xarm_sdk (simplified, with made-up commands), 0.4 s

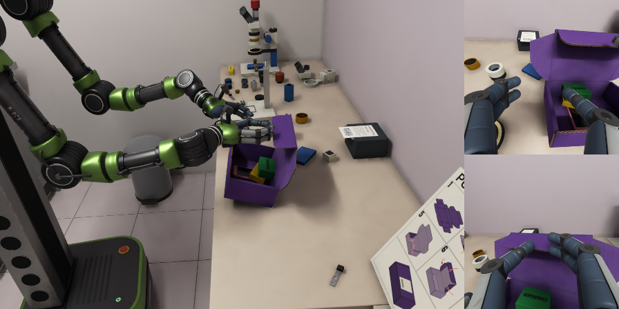R 750 -221 973, 100 5 -7, 5 -100 0, 21, tips 0 -20 146, 12 18 147, -12 18 146. L 718 -63 917, 83 -25 -50, -29 -96 0, 66, tips 0 42 145, 12 -41 147, -12 -41 147. Base. Camera 535 -1136 1482, 10 84 -53, 98 -16 -8
right.set_servo_cartesian([750.0, -221.2, 972.6, -179.4, -86.2, 2.0])
right.set_gripper_position(139)
right.move_thumb(0.0, -19.5, 145.5)
right.move_index(11.5, 17.9, 146.8)
right.move_middle(-11.5, 18.3, 146.4)
left.set_servo_cartesian([718.4, -63.2, 917.3, -179.5, -60.3, -17.6])
left.set_gripper_position(446)
left.move_thumb(0.0, 42.4, 145.3)
left.move_index(11.5, -40.9, 146.7)
left.move_middle(-11.5, -41.0, 146.6)
base.move(0.0, 0.0, 0.0)

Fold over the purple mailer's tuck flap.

right.set_servo_cartesian([718.6, -234.3, 934.3, -177.8, -84.9, 0.4])
right.set_gripper_position(190)
right.move_thumb(0.0, -23.5, 145.5)
right.move_index(11.5, 21.9, 146.8)
right.move_middle(-11.5, 26.7, 147.5)
left.set_servo_cartesian([714.1, -55.9, 914.9, -180.3, -58.3, -20.2])
left.set_gripper_position(448)
left.move_thumb(0.0, 42.6, 145.3)
left.move_index(11.5, -40.8, 146.8)
left.move_middle(-11.5, -41.4, 146.6)
base.move(-0.2, 0.1, 0.0)
